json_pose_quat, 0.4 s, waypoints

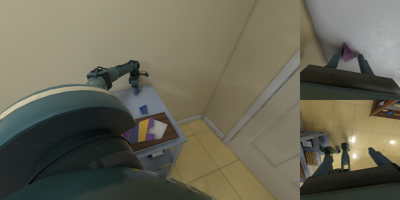R 320 -266 296, 0 0 -100, 0 -100 0, 110. L 420 663 21, 1 0 -100, -63 -78 -1, 52. Base. Head 52 40. Camera 82 67 502, 48 60 -64, 78 -62 0
{"right": {"position": [0.320, -0.266, 0.296], "rotation": [0.001, -1.000, 0.000, 0.000], "gripper": 0.110}, "left": {"position": [0.420, 0.663, 0.021], "rotation": [0.003, -0.943, 0.332, -0.002], "gripper": 0.052}, "base": [0.000, 0.000, 0.000], "head": [0.901, 0.699]}

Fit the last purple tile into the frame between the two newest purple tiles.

{"left": {"gripper": 0.028}}
